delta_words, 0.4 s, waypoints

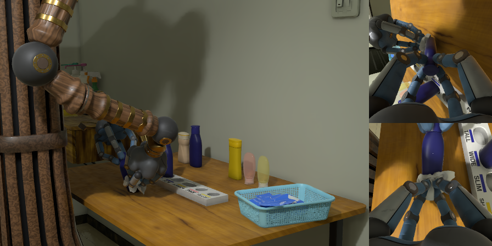R -164 445 1658, -36 69 63, 85 52 -8, 0, tips 0 -10 181, 13 3 182, 2 9 180, -11 -4 180. L -219 394 1767, 38 62 -68, -89 45 -9, 24, tips 0 21 178, 20 -2 179, -3 -23 178, -24 1 179. Camera 495, 0 15 99, 100 1 0

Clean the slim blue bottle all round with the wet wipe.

R right 11 up 2 away 6 tipaway 0t500525484i465497477m499471480r531504479 L down 2 away 1 tipaway 9 cw 15 tipright 16 close 15t500477485i463502474m502535476r538499474
